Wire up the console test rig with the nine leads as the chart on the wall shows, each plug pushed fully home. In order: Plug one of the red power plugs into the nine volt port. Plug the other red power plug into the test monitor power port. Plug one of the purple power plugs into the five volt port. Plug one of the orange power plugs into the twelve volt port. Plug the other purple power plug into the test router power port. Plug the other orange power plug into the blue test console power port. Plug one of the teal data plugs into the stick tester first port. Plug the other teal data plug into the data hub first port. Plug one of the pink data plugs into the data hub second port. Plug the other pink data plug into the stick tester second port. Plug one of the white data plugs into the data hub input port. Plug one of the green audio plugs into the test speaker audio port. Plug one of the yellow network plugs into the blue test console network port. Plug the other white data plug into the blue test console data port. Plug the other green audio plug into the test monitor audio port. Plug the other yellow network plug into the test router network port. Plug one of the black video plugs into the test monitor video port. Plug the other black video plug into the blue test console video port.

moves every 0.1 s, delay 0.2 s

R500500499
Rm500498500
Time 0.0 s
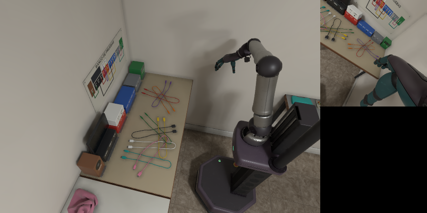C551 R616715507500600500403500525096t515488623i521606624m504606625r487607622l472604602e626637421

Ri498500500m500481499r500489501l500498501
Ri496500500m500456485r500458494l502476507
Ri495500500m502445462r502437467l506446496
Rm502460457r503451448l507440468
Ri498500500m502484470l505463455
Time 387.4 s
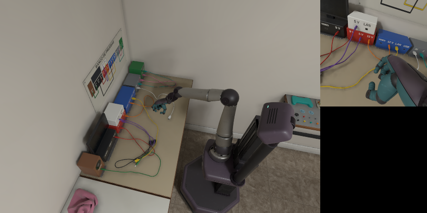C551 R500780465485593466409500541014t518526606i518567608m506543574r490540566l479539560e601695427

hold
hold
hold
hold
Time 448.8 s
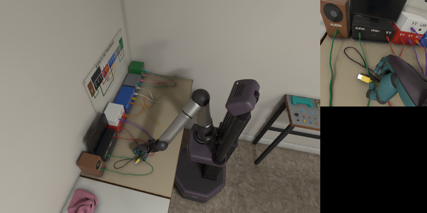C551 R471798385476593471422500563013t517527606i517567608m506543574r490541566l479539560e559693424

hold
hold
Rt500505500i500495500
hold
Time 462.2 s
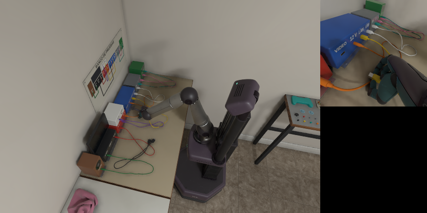C551 R465804478459591509519499598009t516530606i518562609m507545563r490544555l478542551e546697433

Ri500500499m500500506r500500502l500500503
Ri500498500m500499505r500500502l500500503
Rr500500502l500500503
Rm500500502r500500502l500500502
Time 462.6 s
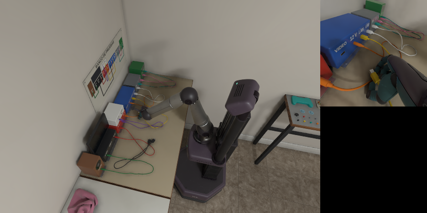C551 R465804478459591509519499598015t517526606i517568607m507544569r490541561l478540555e546698433

Rt500502500i500499500r500499504l501499502
Rt501505499i501496499m500500499r500499501l501499500
Rm500500497r500500497l501500498
Ri500498499r500500497
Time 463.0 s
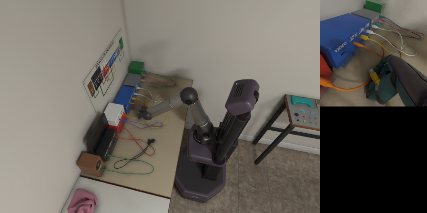C551 R465804478459591509519499598013t517526606i517566607m507543574r490541564l478540559e546697433

Ri500499500m500500497r500500497l501500497
Rm500500497r500501498l500500498
Rm500500497
Rt500501500i500499500l500501499
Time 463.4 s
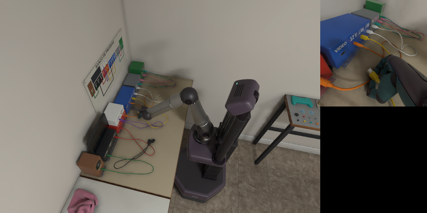C551 R465804478459591509519499598008t518531606i518563607m507543571r490540562l479540556e546697433

R502496501
R504487501t500499500i500501500m500500502r500500502l500500501
R508479500500499499500t500497501i500503501m500500505r499500503
R515475500499494498500t499496501i499504501m500500506r499500504l500500502
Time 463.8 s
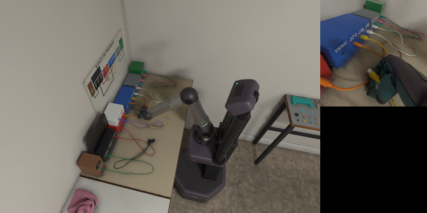C551 R465804478459591509519499598007t518531606i518563607m507543568r490541560l479540555e546697433

R520479499499491496500r500500502l500500502
R522489499499490496500t500499500r500500502
R519497499499492497500l500500502
R512501500499495498500
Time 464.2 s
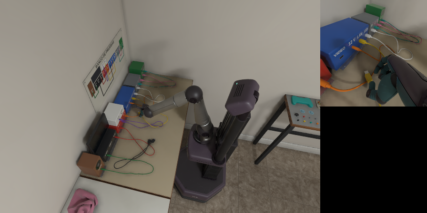C551 R469797478460592506515500599013t517527607i517566608m507543574r490541564l478540557e554694433

Rr500499501
Rl501499501
Rr500499501
hold
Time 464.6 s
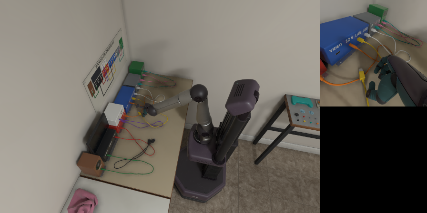C551 R473796478463593503507500600013t517527606i517567608m507543574r490541565l478540559e559693434

hold
R496497497500503499500
R491495494500506499500
R489494493500512497500
R492495494499517496500
R495497496499521495500
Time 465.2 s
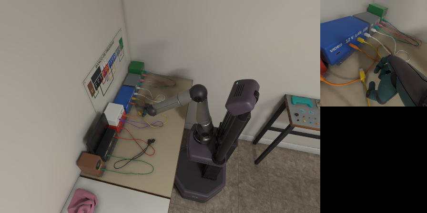C551 R472796477464593504510500600013t517527606i517567608m507543574r490540566l479539559e558693434

R497498497498523495500
R498499498498524494500
R499499498497524494500
R499499498497524494500
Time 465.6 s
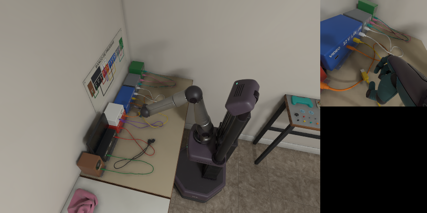C551 R470795475469595510530500595013t517527606i517567608m507543574r490540566l479539559e551695433

R498499498497523495500
R498499498497523495500
R498500498496523495500
R498500498496524496500
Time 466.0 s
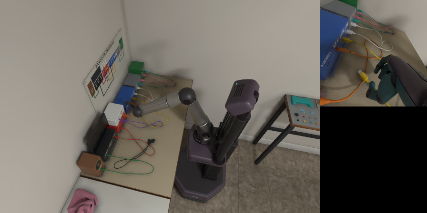C551 R470795475479597514554500584013t517527606i517567608m507543574r490540566l479539559e542699434

R498501498495524496500
R498503499496522497500
R498506499496520497500
R499505500497514498500
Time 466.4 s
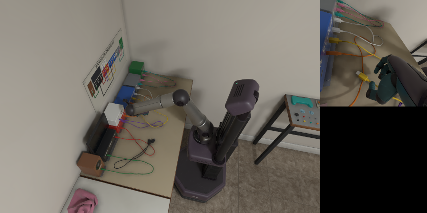C551 R469795474487598514574500567013t517527606i517567608m507543574r490540566l479539559e534704435

R500503500
hold
hold
hold
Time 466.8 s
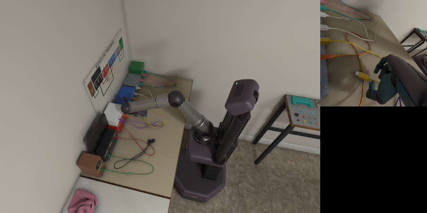C551 R468797474493599513585500552013t517527606i517567608m507543574r490540566l479539559e529708437

R497506508503499501500e494504496
R493512515506499502500
R492518516507498503500
R494518512506499502500
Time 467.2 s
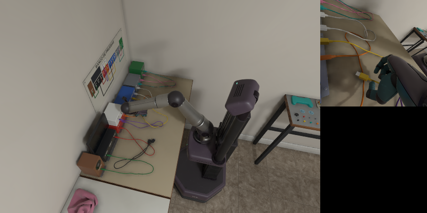C551 R468797475492599514585499552013t517527606i517567608m507543574r490540566l479539559e528709437

R498512507
hold
R501502502
Rt500505500i501495500
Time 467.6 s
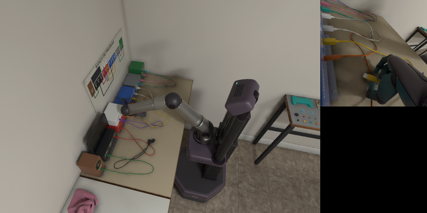C551 R466803479490598520585498553013t517527606i517567608m507543574r490540566l479539559e525711436

hold
Ri501495500
Rt500502500i500495500
Ri500495500
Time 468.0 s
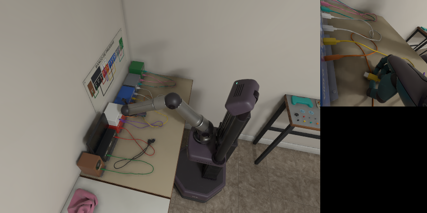C551 R466803479490597520585498553007t518531607i518563608m507543574r490540566l479539559e524712436

Rt500502500i501495500
Rt500501499i500497499
Rt500505497i501494496m500500498r500501498l500500498
Rt501509496i502491495m500500497r500500497l501500497
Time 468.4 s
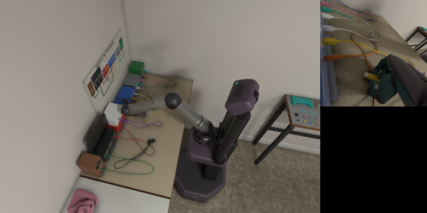C551 R466803479490598520585498553004t517532607i518559609m507543574r490540566l479539559e524712436

Rm500500497r500500497
Rm500500497r500500497l501501497
Ri501491495m500500497r500500497
Rm500500497r500500497l500500498
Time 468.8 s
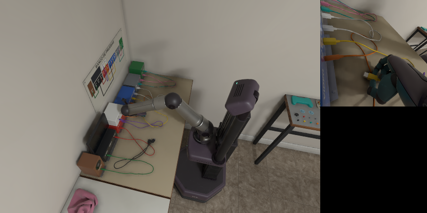C551 R466803479490598520585498553003t518533606i519558609m507543571r490540563l479539557e524712436

Rm500500497r500500497l500500498
hold
Rm500500497r500501497l500501498
hold
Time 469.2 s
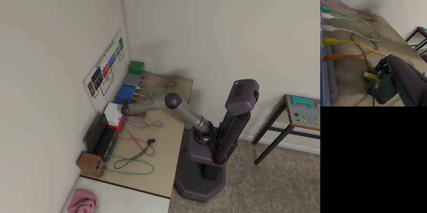C551 R466803479490598520585498553003t518533606i519558609m507544567r490540559l479540554e524712436

hold
R501491500m500501498r500501499l500501499
R500482499500499501500
R499472496500494502500
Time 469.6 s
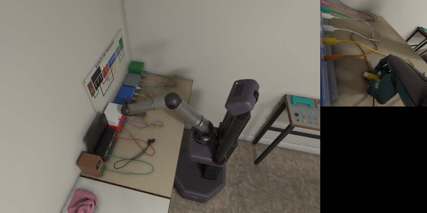C551 R466803479490598520585498553003t518533606i519558608m507544565r490541557l478541552e524712436

R498466494501489503500m500501499r500501499
R497465491502483503500
R497465489502480504500
R495466487502478505500
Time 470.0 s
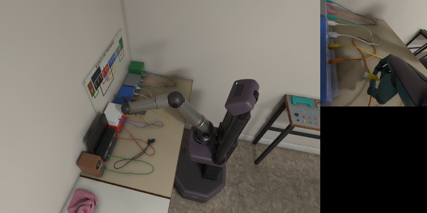C551 R465795478487597519581499559004t518533606i519558609m507545563r490542556l478542551e528708435

R494468485502477505500
R492472481501476505500
R491477477501476505500
R489483473501477506500
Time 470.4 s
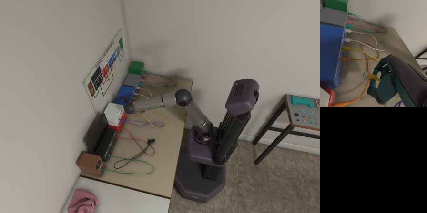C551 R463784473477596517564502577004t518533606i519558609m507545562r490542556l478542551e538701433

R487490470500477506500
R483495472500477506500
R478499476499477505500
R474501485499482504500
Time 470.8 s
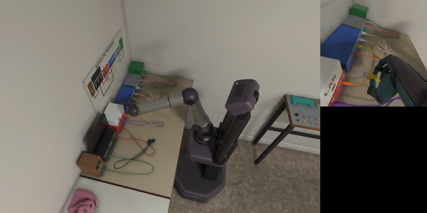C551 R458779464468594511542504591004t518533606i519558609m507545562r490542556l478542551e547697431

R473502493499488503500
R480502499
R489500501500497502500
hold
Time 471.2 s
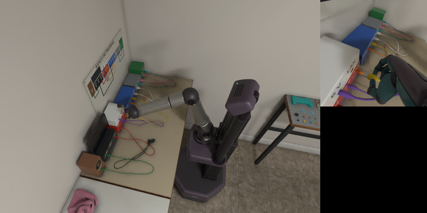C551 R450779459463593503524506597004t518533606i519558609m507545562r490542556l478542551e547697431

hold
hold
hold
R497500502501501498500
R493500504501502496500e486507496
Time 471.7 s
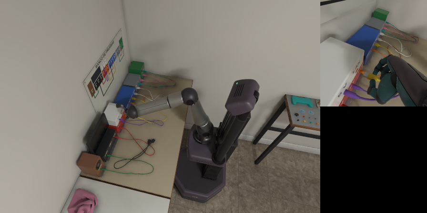C551 R448779459462592502522507597004t518533606i519558609m507545562r490542556l478542551e546697432

R488500505502503495500
R487500505502502496500
R490500503
R493500503501501499500
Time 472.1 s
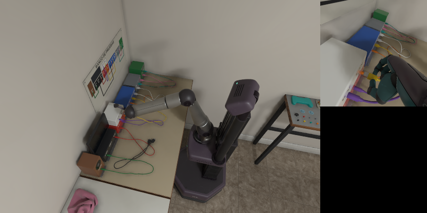C551 R445780460466594505524504597004t518533606i519558609m507545562r490542556l478542551e543699431

R495499502
R496499502
hold
hold
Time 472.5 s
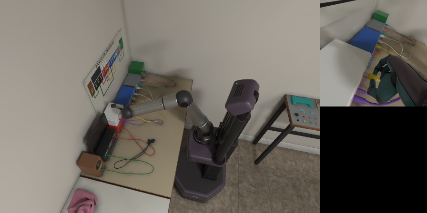C551 R443780461467594506525503597004t518533606i519558609m507545562r490542556l478542551e539701431

hold
Rt501511495i502487493m500499501
Rt502520488i504479486m500499502r499500501l501500501
Rt504529479i507472476
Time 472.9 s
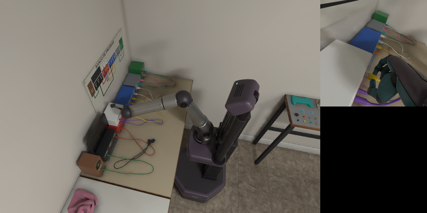C551 R442780461467594506525503597004t517533606i519558609m507545562r490542556l478542551e538702431

R500499501500501500500t505530477i508471474
R499499501t505531477m500501499r500501499l500500499
R498499501500502500500
R497499502i508470473
